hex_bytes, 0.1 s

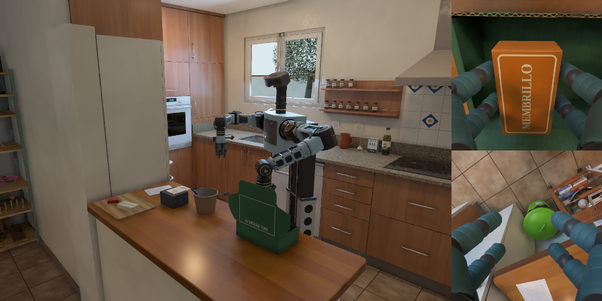R -37 491 1952, -1 100 1, 25 2 -97, 46, tips 18 -31 131, 19 31 131, -19 31 131, -19 -31 131. L 159 597 1252, 0 100 0, 71 0 -70, 50, tips 19 33 131, 19 -33 131, -19 -33 131, -19 33 131. Base. Camera 1627, 0 23 97, 100 1 0

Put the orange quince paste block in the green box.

80080080080080080096A8008008008008008008008008008008008008008058B0800800800B01800800800800800800800800800800800800800800800
